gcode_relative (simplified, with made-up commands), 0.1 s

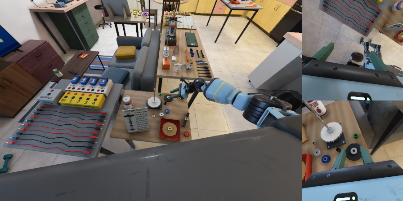R 609 -240 57, 28 68 -67, 92 -38 0, 44. L 309 430 510, 0 0 -100, 0 -100 0, 110. Base. Head -9 55. Camera 171 -12 652, 56 -9 -82, -16 -99 0

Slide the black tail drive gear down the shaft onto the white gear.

T1 G91 G1 X0.6 Y1.0 Z-2.5
